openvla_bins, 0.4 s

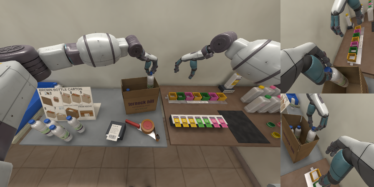R 302 -143 653, 1 69 72, -63 -56 54, 85, tips 21 5 153, 34 110 155, 9 111 155. L 78 -161 702, 7 64 76, -73 55 -40, 18, tips 22 -39 153, 35 -76 154, 9 -79 155. Base. Head 0 46. Camera 1531, 0 -70 -72

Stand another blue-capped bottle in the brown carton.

128 128 128 128 128 128 183 128 128 128 128 128 128 128 128 128 129 174 176 128 128 128 7 128 128 128 128 128 128 128 128 128 128 128 128 128 128
